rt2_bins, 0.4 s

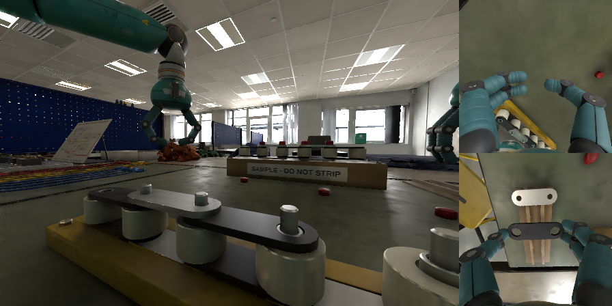R 479 -440 84, 1 0 -100, 39 92 0, 85, tips 0 -53 145, 12 49 147, -12 49 147. L 562 146 101, 1 1 -100, 51 -86 0, 25, tips 0 21 130, 12 -20 131, -12 -20 131. Base. Camera 185 2 102, 100 3 -5, 3 -100 0

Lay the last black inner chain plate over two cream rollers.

0 128 128 157 128 128 128 113 128 128 128 128 128 128 128 128 128 128 128 128 128 128 128 206 128 128 128 128 128 128 128 128 128 128 128 128
